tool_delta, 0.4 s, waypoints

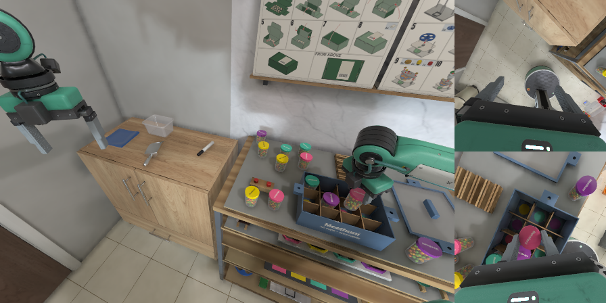R 400 444 339, 33 94 9, 26 0 -97, 46. L -342 244 319, 0 100 0, 99 0 13, 110. Base. Camera 577, 0 64 77, 100 0 0

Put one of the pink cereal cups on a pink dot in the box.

R485500541500500500497 L500500500 B500500500
